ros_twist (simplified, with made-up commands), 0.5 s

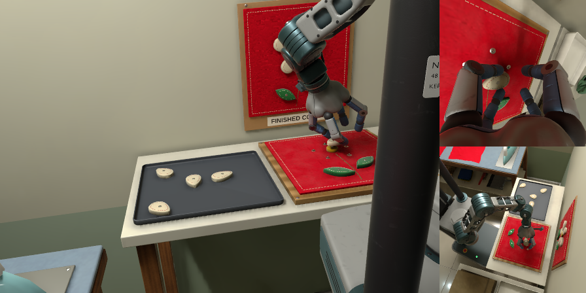R 550 47 63, 22 -48 -85, -38 -84 37, 55, tips 0 -38 157, 37 0 157, 0 37 156, -37 0 157. Camera -361 307 409, 92 8 -38, 5 -100 -8

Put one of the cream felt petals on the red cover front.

twist: {linear: {x: 0.045, y: -0.056, z: -0.015}, angular: {x: -0.02, y: 0.00, z: 0.00}}
gripper: {position: 0.054}
thumb: {thumb_x: 0.000, thumb_y: 0.000, thumb_z: 0.000}
index: {index_x: 0.000, index_y: 0.000, index_z: 0.000}
middle: {middle_x: 0.000, middle_y: 0.000, middle_z: 0.000}
ring: {ring_x: 0.000, ring_y: 0.000, ring_z: 0.000}
